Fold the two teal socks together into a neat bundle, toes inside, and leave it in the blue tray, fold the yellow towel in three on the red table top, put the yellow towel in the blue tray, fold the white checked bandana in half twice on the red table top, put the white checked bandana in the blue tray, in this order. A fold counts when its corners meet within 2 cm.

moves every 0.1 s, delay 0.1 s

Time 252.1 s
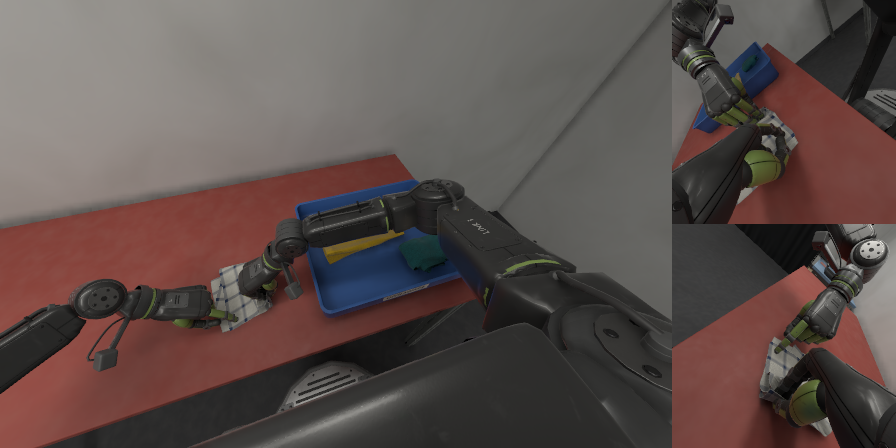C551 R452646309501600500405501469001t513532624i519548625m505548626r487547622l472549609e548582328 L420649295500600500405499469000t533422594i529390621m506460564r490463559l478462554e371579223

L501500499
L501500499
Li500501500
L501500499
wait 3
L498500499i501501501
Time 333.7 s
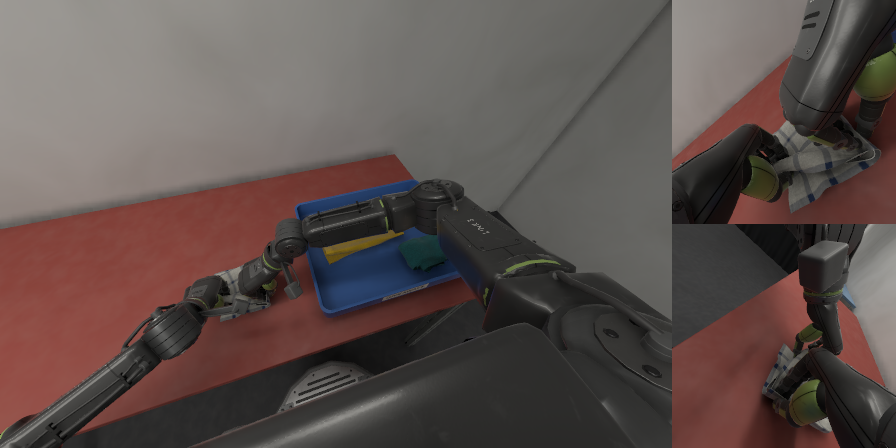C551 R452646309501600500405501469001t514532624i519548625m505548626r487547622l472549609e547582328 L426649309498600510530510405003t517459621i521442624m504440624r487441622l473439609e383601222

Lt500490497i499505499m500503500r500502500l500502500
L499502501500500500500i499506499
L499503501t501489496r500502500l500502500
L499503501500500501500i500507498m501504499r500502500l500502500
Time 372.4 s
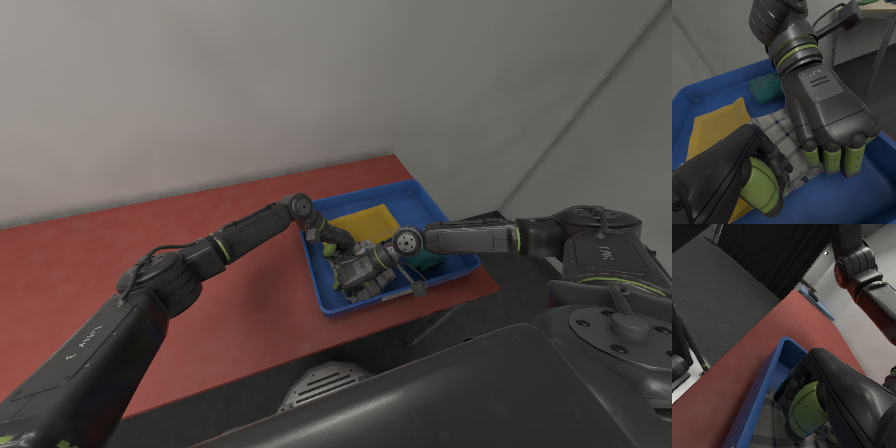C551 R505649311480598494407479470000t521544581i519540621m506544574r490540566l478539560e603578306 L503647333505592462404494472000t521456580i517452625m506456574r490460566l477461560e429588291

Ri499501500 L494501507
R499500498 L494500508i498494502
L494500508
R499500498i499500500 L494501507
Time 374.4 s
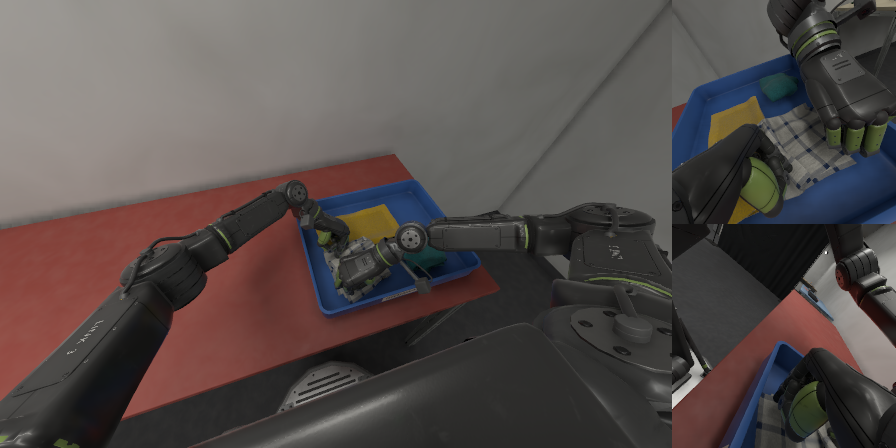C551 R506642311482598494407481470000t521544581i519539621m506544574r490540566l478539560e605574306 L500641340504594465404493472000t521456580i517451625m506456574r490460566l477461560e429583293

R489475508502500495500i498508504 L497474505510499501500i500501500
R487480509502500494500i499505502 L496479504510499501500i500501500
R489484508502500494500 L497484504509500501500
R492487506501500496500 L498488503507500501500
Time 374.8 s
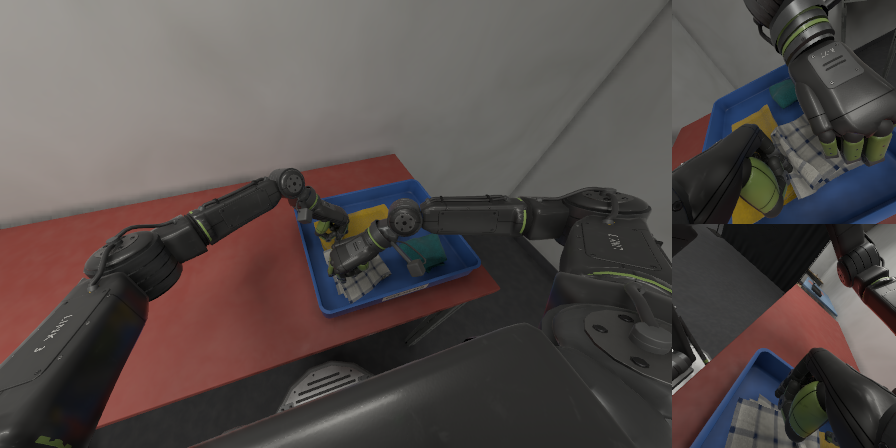C551 R502633316490599497405490470000t521544581i518546624m506544574r490540566l478539560e601571311 L499632343502598479405496470000t521456580i517452624m506456574r490460566l477461560e422577293

R495492503501500498500 L499493501504500501500
L500497499502500500500
hold
hold
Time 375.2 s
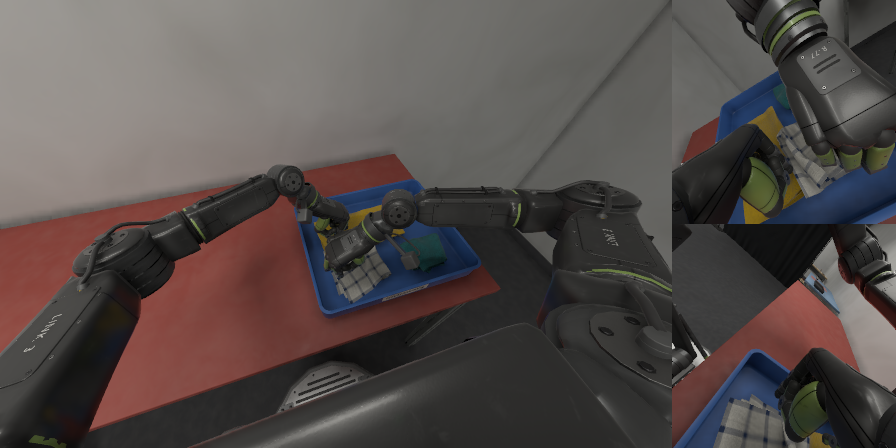C551 R501631317492600498405492470000t521544581i518546624m506544574r490540566l478539560e599570313 L498630344501599483405496470000t521456580i517453624m506456574r490460566l477461560e421577293

hold
hold
R499509497498500504500
R498518495497500509500
R499525494497500510500
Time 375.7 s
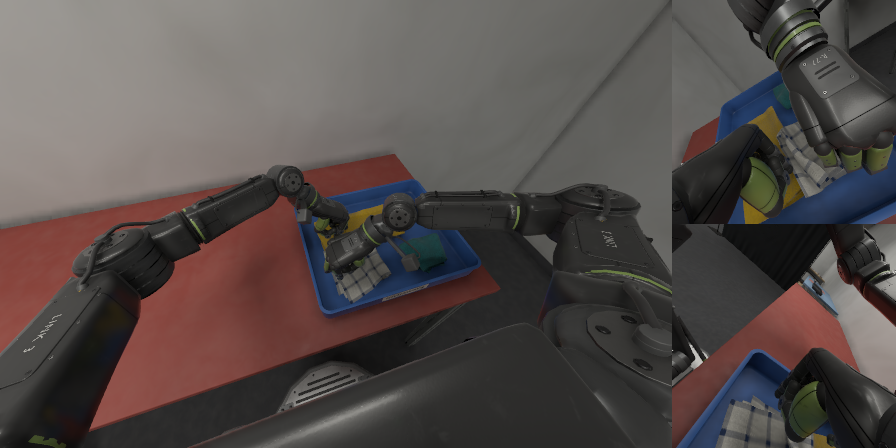C551 R501635316486599495406485470000t521544581i518546624m506544574r490540566l478539560e600573311 L498630344502599483405496470000t521456580i517453624m506456574r490460566l477461560e421577293

R500527495497500510500
R499526496498500507500
R499521498
R499511498e497503501
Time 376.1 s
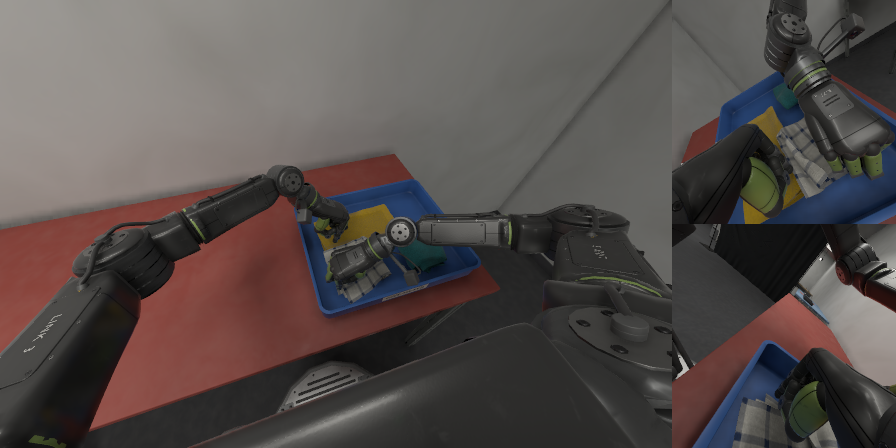C551 R500646314476597492408474470000t521544581i518546624m506544574r490540566l478539560e600580308 L498630344501599483405496470000t521456580i517453624m506456574r490460566l477461560e421577293

R499503499
hold
hold
hold
R501501499
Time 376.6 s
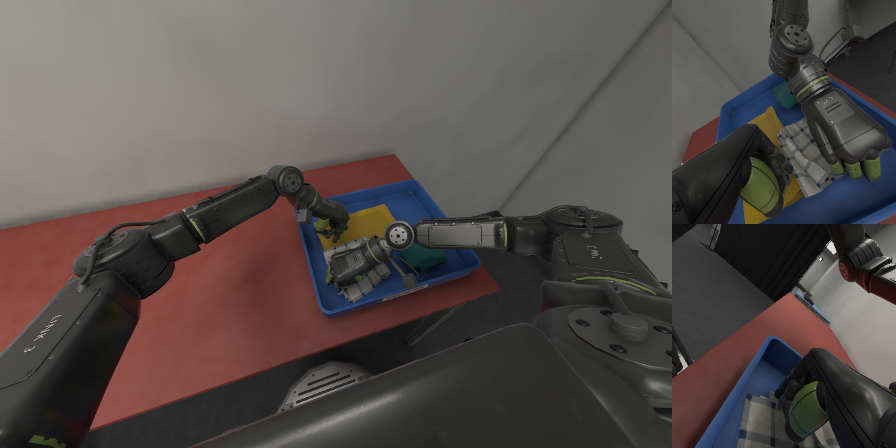C551 R500648314476597492408474470000t521544581i518546624m506544574r490540566l478539560e600580308 L498630344502599483405496470000t521456580i517453624m506456574r490460566l477461560e421577293

R501502499
R501502499
R500501499
hold
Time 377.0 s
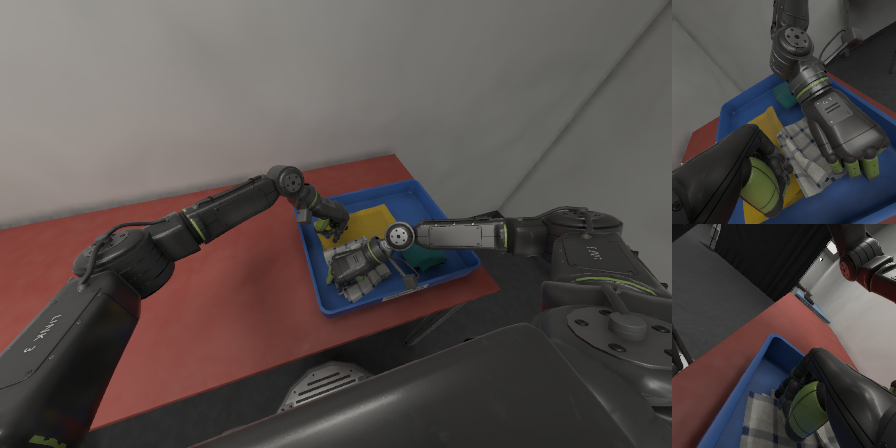C551 R501649314476597492408474470000t521544581i518546624m506544574r490540566l478539560e600580308 L498630344502599483405496470000t521456580i517453624m506456574r490460566l477461560e421577293

hold
R500501499
Ri500503501
R499500499
Ri499503501
Ri499504501
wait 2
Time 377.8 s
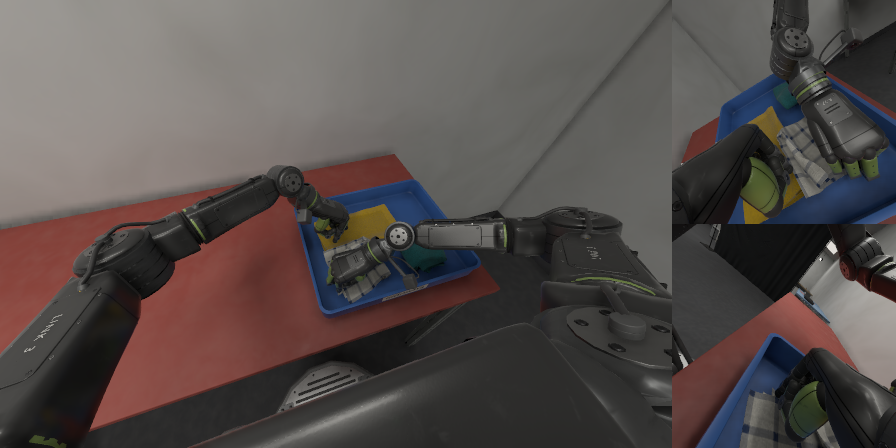C551 R500649314476597492408474470000t521544581i517547624m506544574r490540566l478539560e600580308 L498630344502599483405496470000t521456580i517453624m506456574r490460566l477461560e421577293

Ri499504501
hold
R501500497i499505502
R501500496
R502500495
R502501494
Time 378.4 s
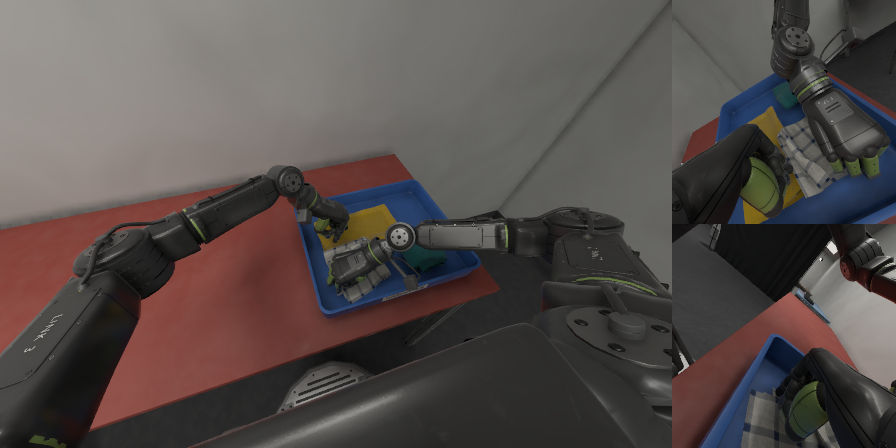C551 R501649314476597492408474470000t521544581i517551625m506544574r490540566l478539560e601580307 L498630344502599483405496470000t521456580i517453624m506456574r490460566l477461560e421577293

R501500494
R501500494i500499500
R502501494
R502500495i500498499
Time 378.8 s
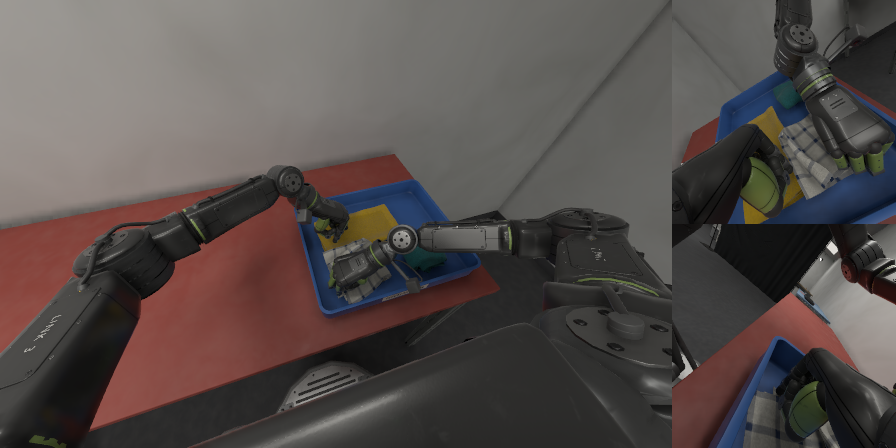C551 R502649312476597492408474470000t521544581i517551626m506544574r490540566l478539560e602580306 L498630344502599483405496470000t521456580i517453624m506456574r490460566l477461560e421577293

R501500496500500500500i500497499
Ri500498499
hold
hold
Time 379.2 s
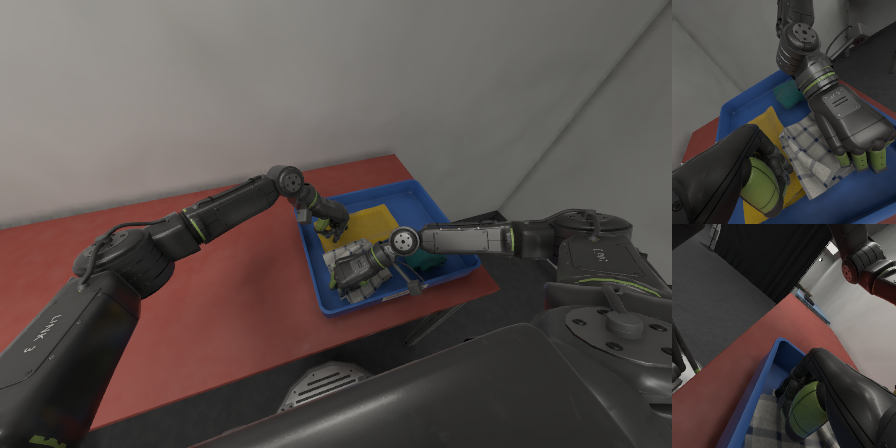C551 R502649311475597492408474471000t521543581i517546624m506544574r490540566l478539560e602580306 L498630344502599483405496470000t521456580i517453624m506456574r490460566l477461560e421577293

hold
Rt500501500 L502506488498500498500
L505515478496499496500
Ri499503501 L505523477496499496500
L504526481496500497500
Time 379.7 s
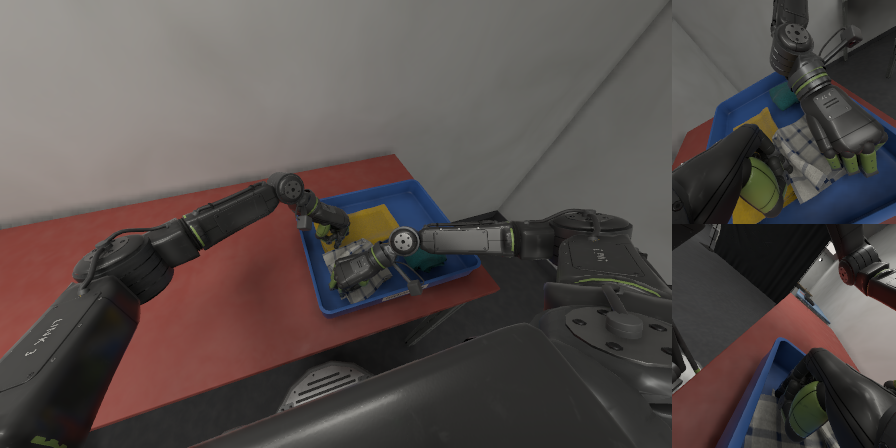C551 R502649311475597492408474471000t521544581i518546624m506544574r490540566l478539560e602580306 L500635339505598480405499469000t521456580i517453624m506456574r490460566l477461560e419582290

L502526488e504514495
R500501499i499504501 L501522495e504508497
L500512498e503505498
hold
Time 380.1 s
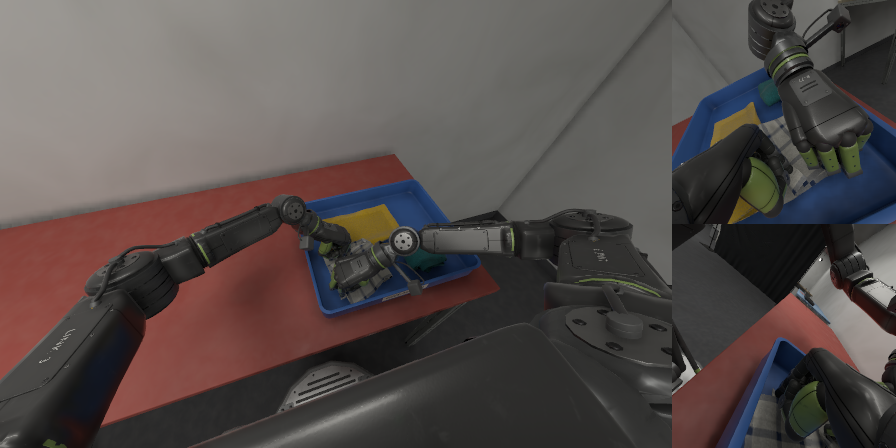C551 R502649311475597492408474471000t521544581i517547624m506544574r490540566l478539560e602580306 L501646335507597477405499470000t521456580i517453624m506456574r490460566l477461560e420587289

Ri499504501 L499499499
Ri499505501
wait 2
Ri499506502 L499500499
hold
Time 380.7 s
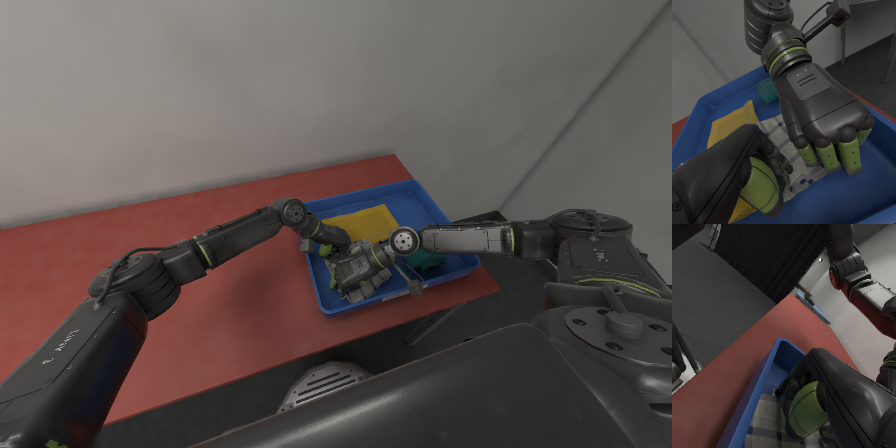C551 R502649311475597492408474471000t521544581i517547624m506544574r490540566l478539560e602580306 L501646335507597477405499470000t521456580i517453624m506456574r490460566l477461560e420587289

L499500498
hold
Ri500502500
Ri500501500
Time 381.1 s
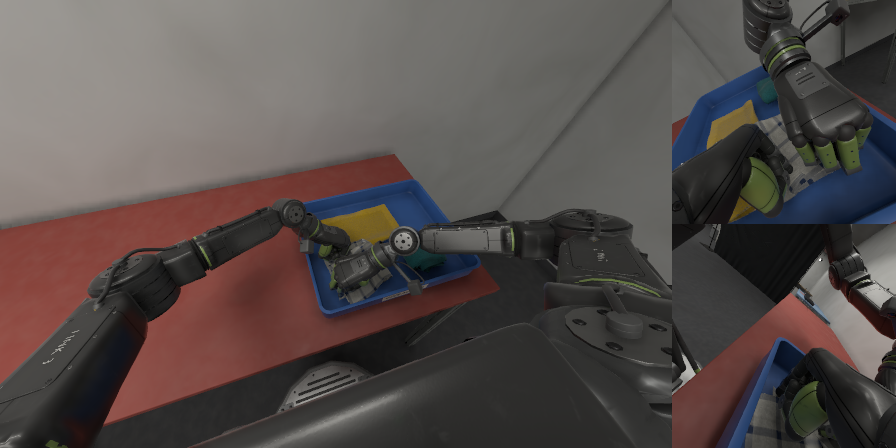C551 R502649311475597492408474471000t521544581i517550625m506544574r490540566l478539560e602580306 L501646334507597477405499470000t521456580i517453624m506456574r490460566l477461560e420587289

Ri500502500 Li500498501
Ri499505501
Ri500499500
hold
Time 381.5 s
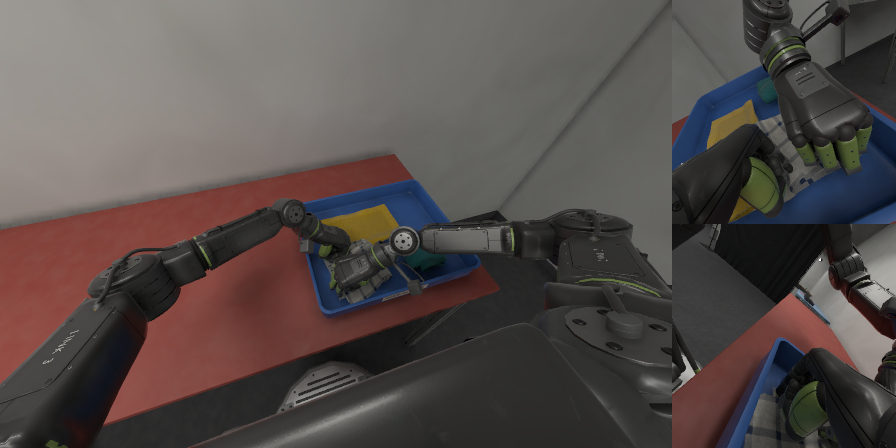C551 R502649311475597492408474471000t521544581i517552625m506544574r490540566l478539560e602580306 L501646334507597477405499470000t521456580i517452625m506456574r490460566l477461560e420587289

hold
Ri500498499 Li499499500
Ri500498499 L499500500
Ri500497499 L499500501
L498500503i499500500
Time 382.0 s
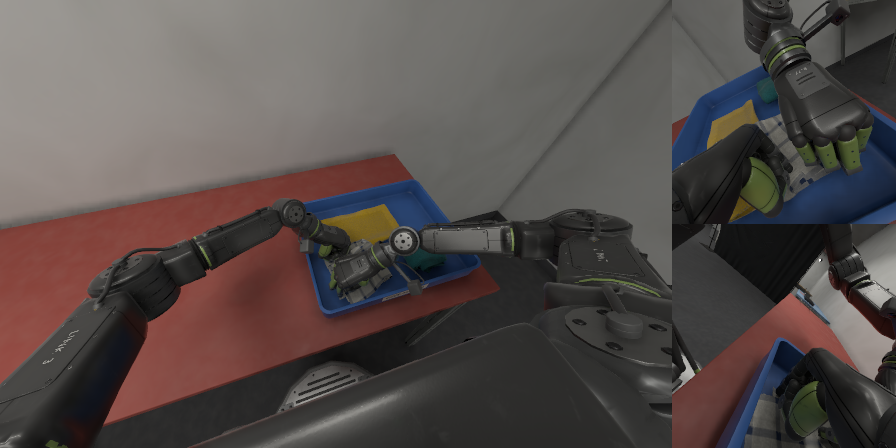C551 R502649311475597492408474471000t521544581i517550625m506544574r490540566l478539560e602580306 L501646335507597477405499470000t521456580i517452624m506456574r490460566l477461560e420587289

L497500504i500501500
Ri500497499 L497500506
Ri501496499 L497500507i500499500
L496499507
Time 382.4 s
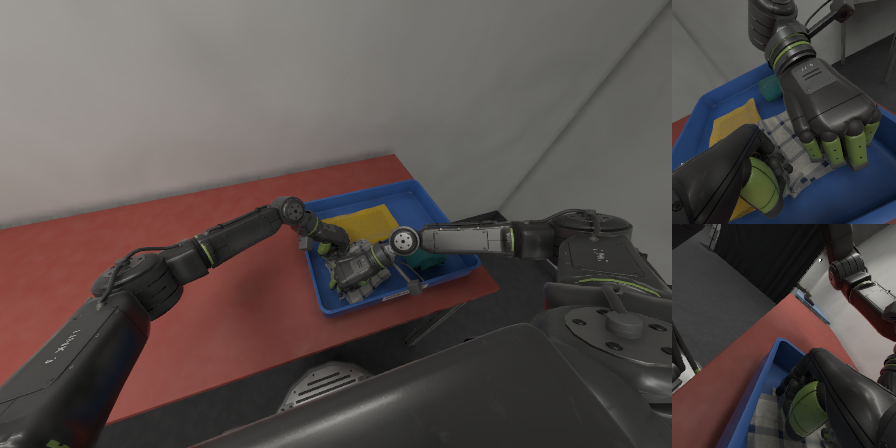C551 R502649311475597492408474471000t521544581i517550625m506544574r490540566l478539560e602580306 L500647337507597477405499470000t521456580i517453624m506456574r490460566l477461560e422587289

Ri500498499 L496499506
Ri500496499 L497499506i499497501
L497498506i499498501
L497498506
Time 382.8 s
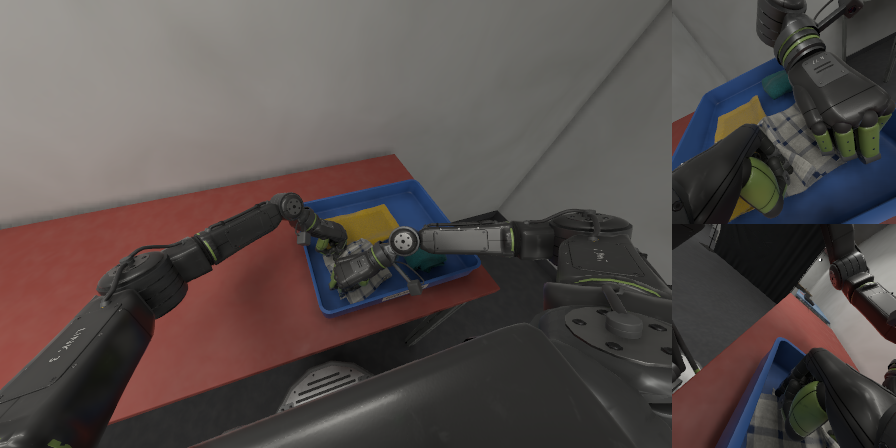C551 R502649311475597492408474471000t521544581i517547624m506544574r490540566l478539560e602580306 L499647340507597477405499470000t521456580i517453624m506456574r490460566l477461560e424587290

L497499505i500499500
L497499504
L497499503
hold
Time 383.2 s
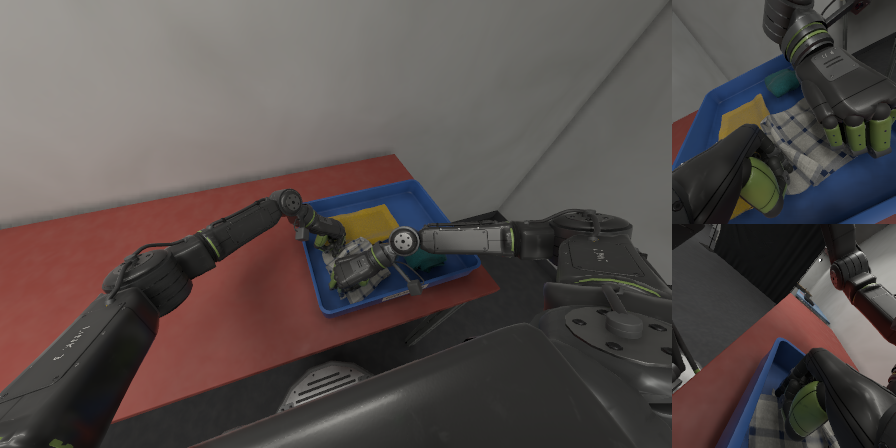C551 R502649311475597492408474471000t521544581i517547624m506544574r490540566l478539560e602580306 L497647343507597477405499470000t521456580i517452624m506456574r490460566l477461560e425586291

L500499500
hold
hold
R500501498504501501500i500499499 L499491499
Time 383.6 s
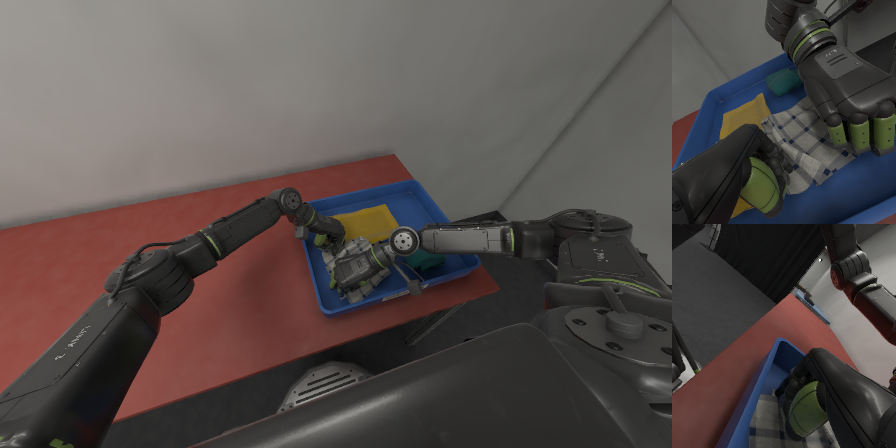C551 R502649311475597492408474471000t521544581i517547624m506544574r490540566l478539560e602580306 L497647343507597477405499470000t521456580i517452624m506456574r490460566l477461560e425586291

R500501497508502502500 L499482498i500501500
R501501497509503502500i500497499 L500479492501499499500
R501501497508502502500i500498500 L502482486
Ri500497499 L505488479502500500500i500499500
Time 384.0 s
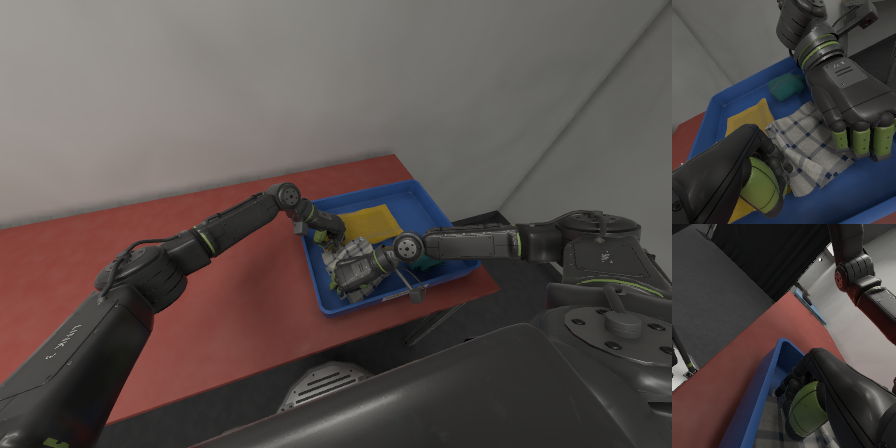C551 R502649311472596502408474471000t521544581i517547624m506544574r490540566l478539560e605579304 L498640341508597478405500469000t521456580i517453624m506456574r490460566l477461560e420584290

Ri500499499 L507495473502500501500i500499500
L506504472e487501494
R499500499501501500500 L505511476501500500500i500501500
Ri500499500 L503516485i500502500
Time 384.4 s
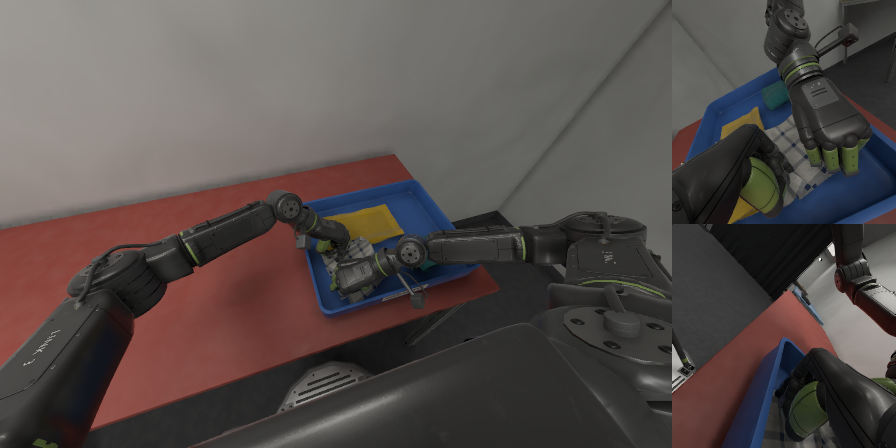C551 R502649311471596505408474470000t521544580i518545624m506544574r490540566l478539560e605579304 L500640331507598480405500469000t521456580i517452624m506456574r490460566l477461560e415585288

R500500499500500500500 L501518493i500501500
Ri500501500 L500512498i500499500
Ri500502501
hold
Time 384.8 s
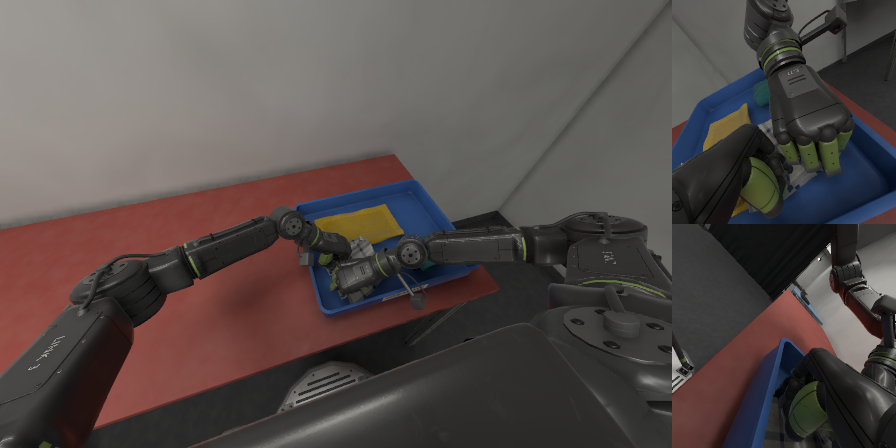C551 R502649311471596505408474471000t521544581i517546624m506544574r490540566l478539560e605579304 L501646329507598480405500469000t521456580i517454624m506456574r490460566l477461560e415588286

Ri500499500 Li500498501
R499501499i500501500 Li500498501
Ri499502500 L499500502502501501500
L499501505504501502500
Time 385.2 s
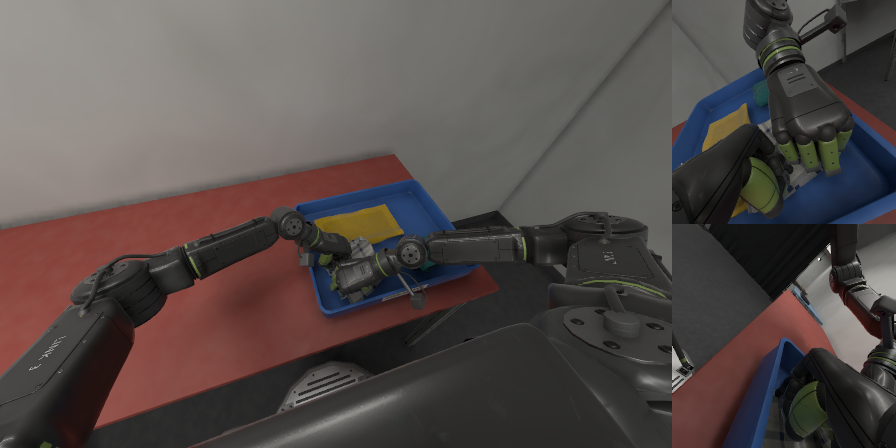C551 R502649311471596505408474471000t521544580i518546624m506544574r490540566l478539560e605579304 L501646329507598481405500469000t521456580i518453624m506456574r490460566l477461560e415587287

L499500505504500502500
L499499504504500501500
Ri499503501 L499499503505500501500
Ri499504501 L498499503505500502500
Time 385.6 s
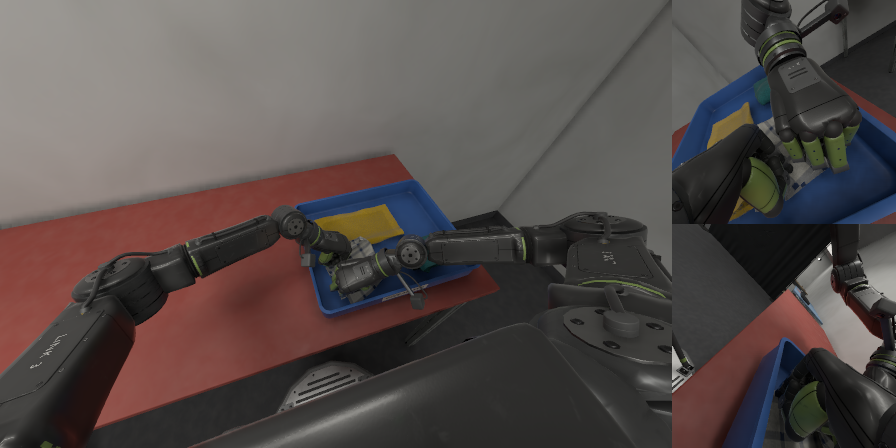C551 R502649311471596505408474471000t521544580i518546624m506544574r490540566l478539560e605579304 L501647331504599487405500470000t521456580i518452625m506456574r490460566l477461560e415587287

L498498503504500502500
Ri499504501 L498498504504500501500
L498498504505500501500
Ri499505501 L497497504505500501500
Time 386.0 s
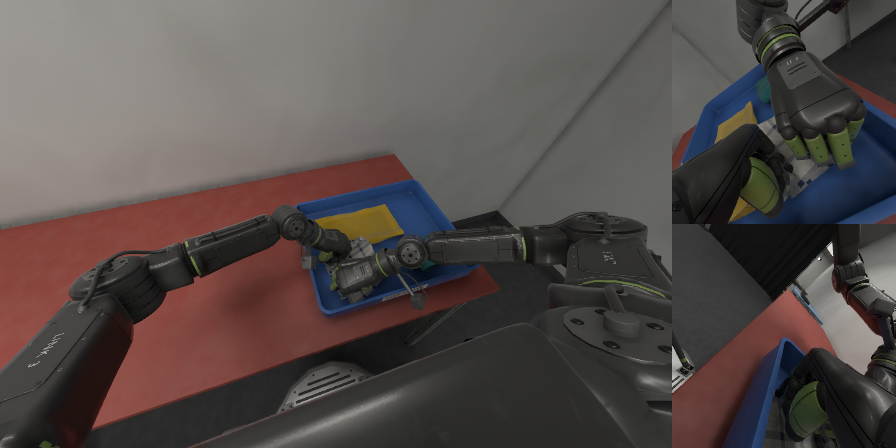C551 R502649311471596505408474471000t521544580i517546624m506544574r490540566l478539560e605579304 L500646334502600493405500470000t521456580i518452625m506456574r490460566l477461560e415586287

L497497505504500501500
L497497506504500501500
Ri499506502 L496496508503500501500
L496495510
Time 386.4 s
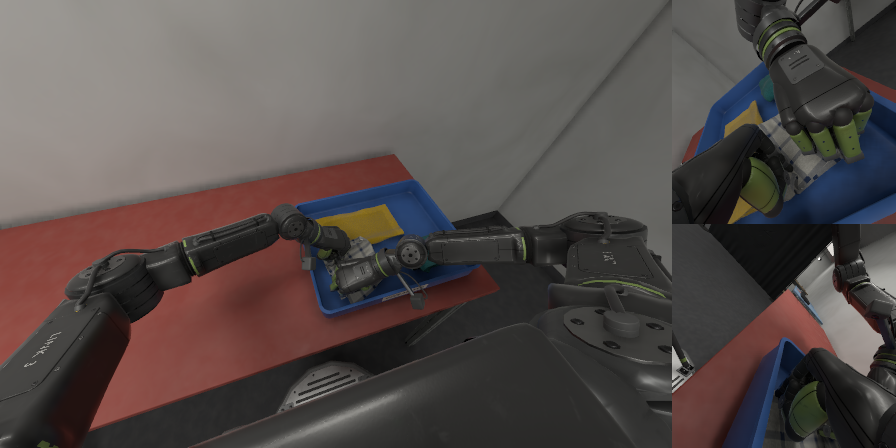C551 R502649311471596505408474471000t521544580i517546624m506544574r490540566l478539560e605579304 L499645337500600500405500470000t521456580i518452625m506456574r490460566l477461560e415585288

Ri499506502 L496495511
Ri499504501 L495496511
L495496511
Ri499502500 L496496511
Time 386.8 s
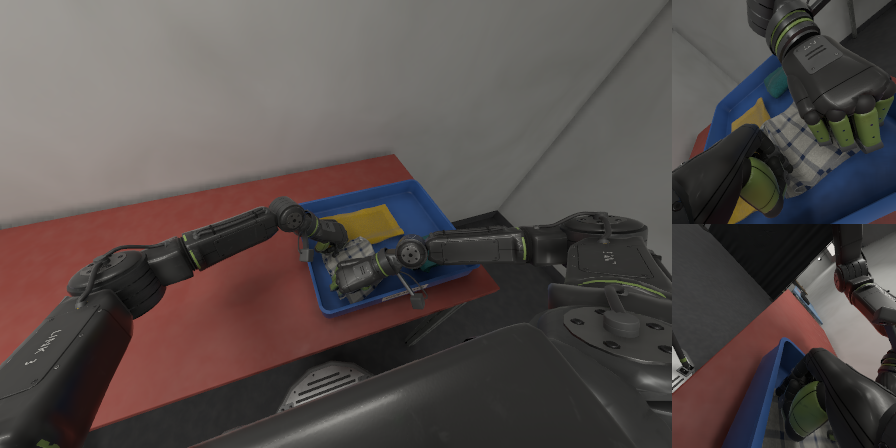C551 R502649311471596505408474471000t521544581i517550625m506544574r490540566l478539560e605579304 L497644342500600500405500469000t521456580i518452625m506456574r490460566l477461560e416584289

Ri499501500 L496496511
L496494510e505494505
Ri499503501 L497490507
L498487505
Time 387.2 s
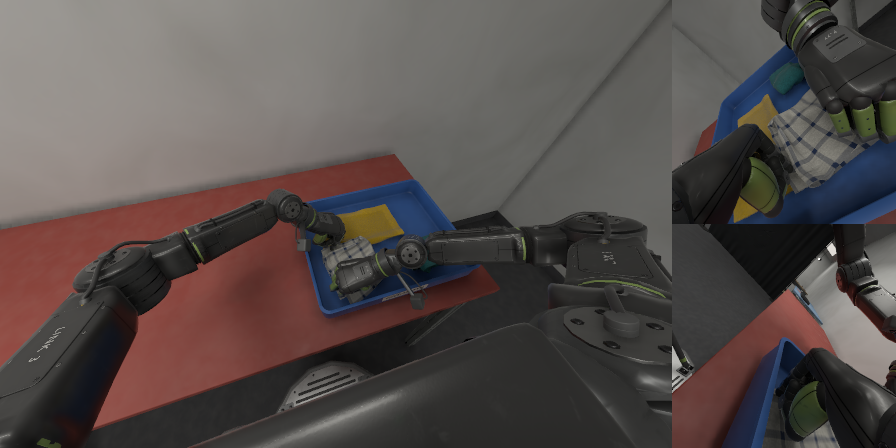C551 R502649311471596505408474471000t521544581i517549625m506544574r490540566l478539560e605579304 L496642347500600500405500469000t521456580i518452625m506456574r490460566l477461560e418582290

Ri499502501 L498487502
Ri500501500 L499487501
L499492500
hold
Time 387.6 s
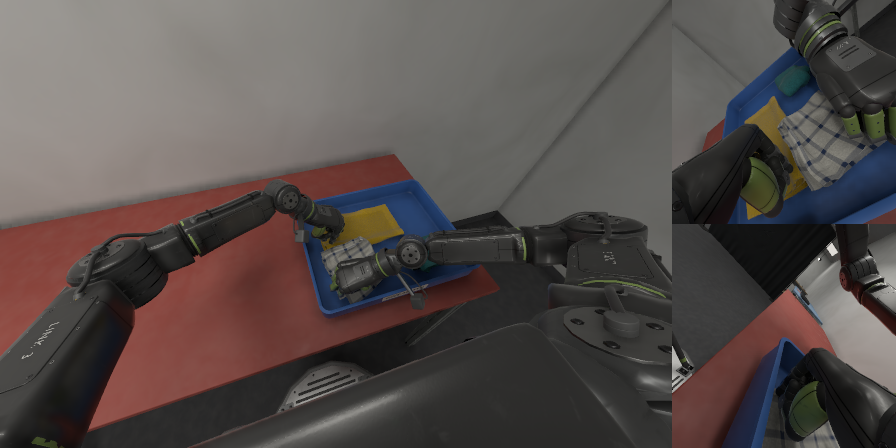C551 R502649311471596505408474471000t521544581i517551625m506544574r490540566l478539560e605579304 L495637349500600500405500469000t521456580i518452625m506456574r490460566l477461560e417580291

Ri500499500
hold
Ri500499500 L500498497
Ri500498499 L502497487496500499500
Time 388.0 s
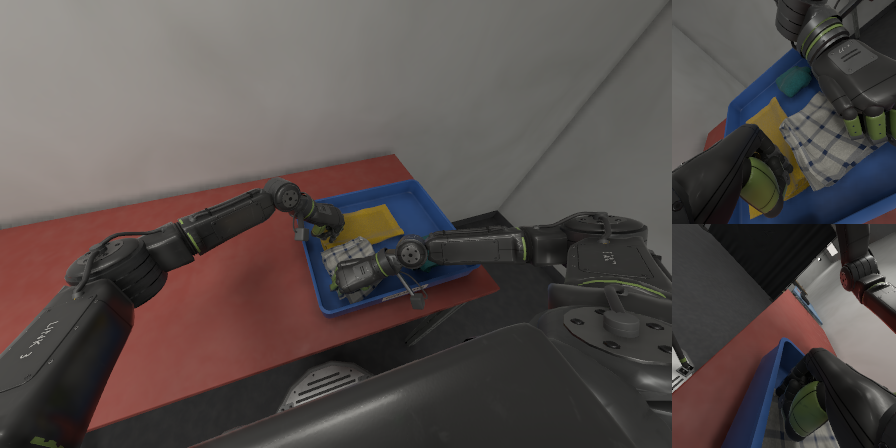C551 R502649311471596505408474471000t521544581i517550625m506544574r490540566l478539560e605579304 L495637348500600500405500469000t521456580i518452625m506456574r490460566l477461560e417580291

L505496476492500497500
L507498469491500497500
Ri501495499 L507503467491500497500
Ri500496499 L507511471493500498500e496508495
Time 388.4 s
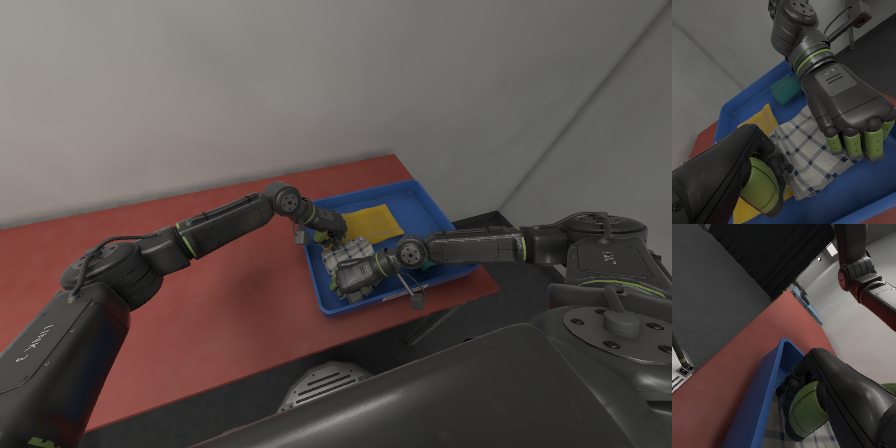C551 R502649311471596505408474471000t521544581i517550625m506544574r490540566l478539560e605579304 L498636338503599489405500470000t521456580i518452625m506456574r490460566l477461560e415582289

Ri501495499 L507518476495500498500e499510495
Ri500497499 L504521485497500499500
L501519493
L500511498
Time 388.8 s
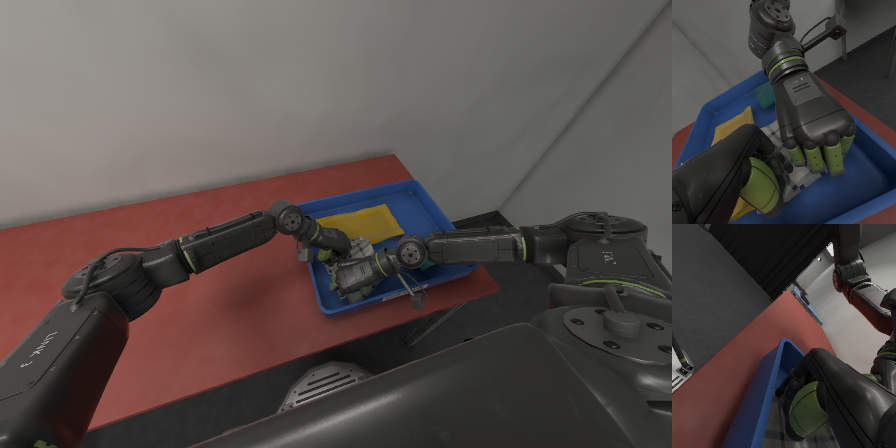C551 R502649311471596505408474471000t521544581i517548625m506544574r490540566l478539560e605579304 L501644329505598482405500470000t521456580i518452625m506456574r490460566l477461560e415586287

L499503500
hold
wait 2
L499499498
L499500498
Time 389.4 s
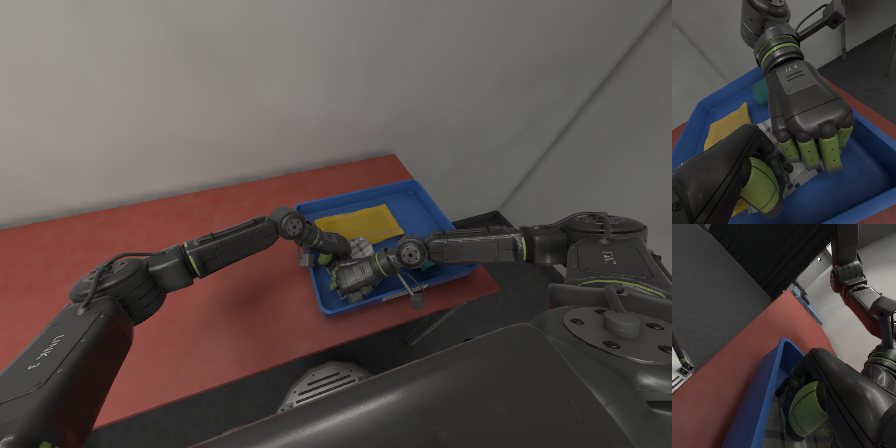C551 R502649311471596505408474471000t521544581i517548625m506544574r490540566l478539560e605579304 L501646329505598482405500470000t521456580i518452625m506456574r490460566l477461560e415587287

hold
L499501499
hold
L499500499
